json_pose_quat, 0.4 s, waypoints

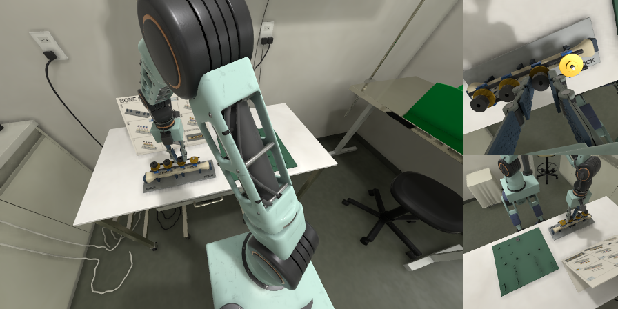R 462 226 901, 0 -1 -100, -13 -99 1, 27. Base. Camera -5 115 1421, 62 -16 -76, -26 -97 0
{"arm": {"position": [0.462, 0.226, 0.901], "rotation": [0.005, 0.998, -0.067, -0.001], "gripper": 0.027}, "base": [0.000, 0.000, 0.000]}

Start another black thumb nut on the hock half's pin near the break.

{"arm": {"position": [0.462, 0.226, 0.900], "rotation": [0.006, 0.878, -0.479, 0.000], "gripper": 0.000}}
